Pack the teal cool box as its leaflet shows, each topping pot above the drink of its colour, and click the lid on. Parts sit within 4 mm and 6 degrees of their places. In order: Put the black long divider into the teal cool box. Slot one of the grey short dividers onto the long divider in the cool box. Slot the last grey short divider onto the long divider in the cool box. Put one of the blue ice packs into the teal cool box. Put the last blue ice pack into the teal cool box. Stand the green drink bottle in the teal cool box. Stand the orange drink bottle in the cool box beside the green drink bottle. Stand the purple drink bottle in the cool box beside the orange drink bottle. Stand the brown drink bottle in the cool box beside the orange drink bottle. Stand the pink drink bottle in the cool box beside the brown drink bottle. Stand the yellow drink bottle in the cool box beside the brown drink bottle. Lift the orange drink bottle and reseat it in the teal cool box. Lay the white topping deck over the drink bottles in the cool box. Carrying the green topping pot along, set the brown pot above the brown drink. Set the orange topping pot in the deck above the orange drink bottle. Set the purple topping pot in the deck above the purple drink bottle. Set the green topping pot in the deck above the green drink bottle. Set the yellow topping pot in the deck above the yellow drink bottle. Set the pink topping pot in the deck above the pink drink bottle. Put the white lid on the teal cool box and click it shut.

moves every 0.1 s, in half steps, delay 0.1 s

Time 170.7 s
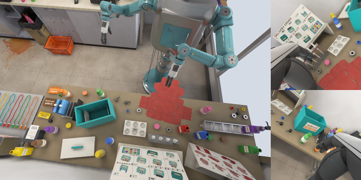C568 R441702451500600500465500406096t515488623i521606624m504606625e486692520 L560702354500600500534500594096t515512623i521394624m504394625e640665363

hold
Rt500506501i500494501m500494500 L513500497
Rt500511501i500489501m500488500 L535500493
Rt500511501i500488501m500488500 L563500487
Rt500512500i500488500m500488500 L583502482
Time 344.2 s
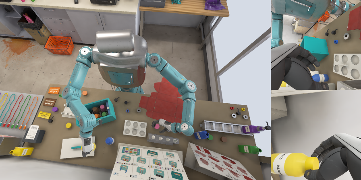C568 R421709244450585484522494403029t516524624i521569625m503568625e392694323 L539737270460585466572507431043t515482625i521424626m504425625e589702335

R461484599503528499500
R462482597503528499500e455496518
R465482596503528499500e436436524
R463482600503528499500e420380538
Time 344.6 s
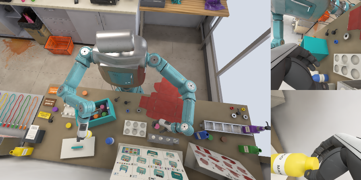C568 R413705265449586494502494400029t516524624i521569625m503568625e382696327 L539737270460585466572507431043t515482625i521424626m504425625e589702335

R458482602503530499500e427360551
R457486604503530499500e447376556 Le500500500
R458488602504532497500e460394558
R460492601504532497500e470408559
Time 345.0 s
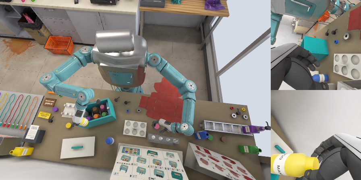C568 R405701286448586503482493402029t516524624i521569625m503568625e368671336 L539736270460585466572506431043t515482625i521424626m504425625e589702335

R464504589504532497500e481426551
R473528567504530497500e494450533
R485542539503526499500e503472513
R493544519501518498500e511484501
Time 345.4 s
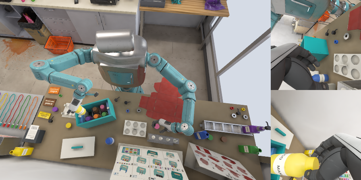C568 R398703304452586515461494408029t516524624i521569625m503568625e363656347 L539736270460585466572506431043t515482625i521424626m504425625e589702335

R499530506501510498500e510488498
R501514503e505494498
Re503498499
hold
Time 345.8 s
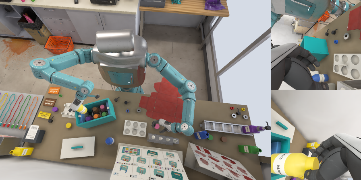C568 R397709307454586520452494412029t516524624i521569625m503568625e365654347 L539737270460585466572506431043t515482625i521424626m504425625e589702335

hold
R497522501e504494500
R496548503503500499500e510488498
R496570504e514498489
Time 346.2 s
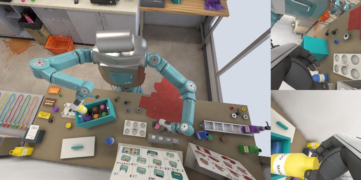C568 R397710307454587520453495412029t516524624i521569625m503568625e365653347 L539737270460585466572506431043t515482625i521424626m504425625e589702335

R496580504503500499500e510518480
R496580507e505534476
R496572507e507534477
R500554504
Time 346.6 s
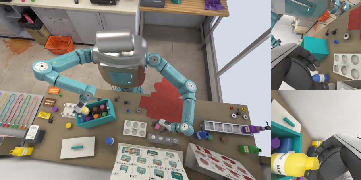C568 R395727308454586522452497412029t516524624i521569625m503568625e367656343 L539737270460585466572506431043t515482625i521424626m504425625e589702335

R501540503
R502534501
R500538500
R500552500
